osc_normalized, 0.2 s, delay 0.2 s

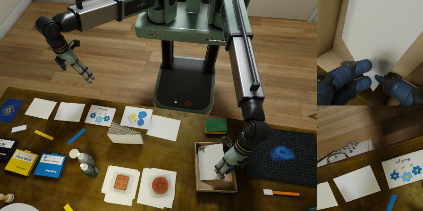R 529 -455 945, 0 0 -100, 26 97 0, 126, tips 0 -75 146, 12 74 147, -12 74 147. L 817 217 809, 41 -22 -88, -45 79 -41, 2, tips 0 14 146, 12 -6 146, -12 -5 146. Camera 1015 46 1642, -48 -14 -87, -19 98 -5

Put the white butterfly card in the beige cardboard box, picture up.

[0.000, 0.000, 0.000, 0.000, 0.000, 0.000, -1.00, 0.000, 0.000, 0.000, 0.000, 0.000, 0.000, 0.000, 0.000, 0.000, 0.004, 0.019, 0.059, 0.016, -0.002, 0.001, 0.85, 0.000, 0.036, 0.006, 0.000, -0.031, 0.002, 0.000, -0.027, 0.002]
